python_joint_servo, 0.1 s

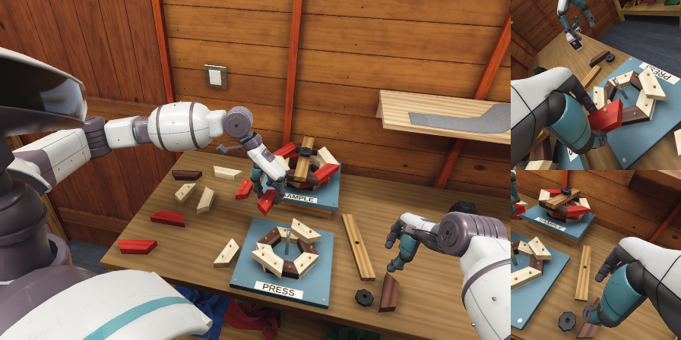R joints 89 72 -86 107 92 -46 12, 645 -313 181, -11 23 -97, 91 42 0, 32, tips 22 21 153, 22 94 155, 9 54 92. L joints 76 44 -69 102 90 -64 -27, 645 68 159, 0 0 -100, -21 98 0, 18, tips 21 -31 153, 23 -84 154, 9 -55 79. Torso joints 558. Base. Camera 3 -376 839, 63 49 -60, 62 -78 1
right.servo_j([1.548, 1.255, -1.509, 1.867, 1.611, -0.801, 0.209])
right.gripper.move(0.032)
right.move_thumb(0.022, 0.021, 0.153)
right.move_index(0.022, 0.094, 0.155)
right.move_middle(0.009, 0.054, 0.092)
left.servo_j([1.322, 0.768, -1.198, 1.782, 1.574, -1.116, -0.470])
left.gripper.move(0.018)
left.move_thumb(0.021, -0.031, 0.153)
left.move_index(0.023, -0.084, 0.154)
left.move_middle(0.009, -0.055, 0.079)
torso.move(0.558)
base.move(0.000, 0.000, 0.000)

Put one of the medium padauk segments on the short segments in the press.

right.gripper.move(0.033)
right.move_index(0.021, 0.095, 0.155)
right.move_middle(0.009, 0.055, 0.092)
left.servo_j([1.347, 0.703, -1.213, 1.774, 1.636, -1.166, -0.576])
left.gripper.move(0.003)
left.move_thumb(0.024, -0.054, 0.146)
left.move_index(0.026, -0.060, 0.147)
